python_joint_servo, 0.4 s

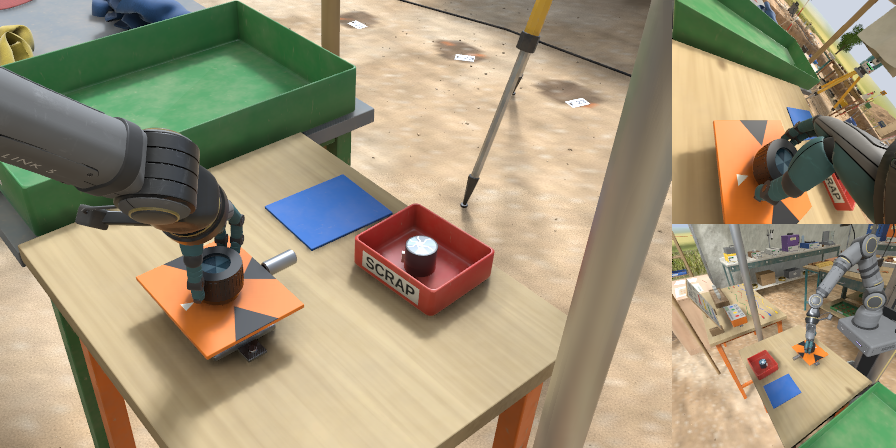R joints 39 21 44 119 32 26 -78, 463 97 74, -1 0 -100, 63 78 -1, 64, tips 13 1 105, 18 78 105, 3 78 105. Torso joints 512. Base. Camera 332 -521 616, 32 72 -61, 92 -40 1
arm.servo_j([0.685, 0.364, 0.773, 2.074, 0.562, 0.446, -1.356])
arm.gripper.move(0.064)
arm.move_thumb(0.013, 0.001, 0.105)
arm.move_index(0.018, 0.078, 0.105)
arm.move_middle(0.003, 0.078, 0.105)
torso.move(0.512)
base.move(0.000, 0.000, 0.000)

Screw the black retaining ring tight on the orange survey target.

arm.servo_j([0.575, 0.754, 0.784, 1.568, 0.129, 1.167, -1.886])
arm.gripper.move(0.065)
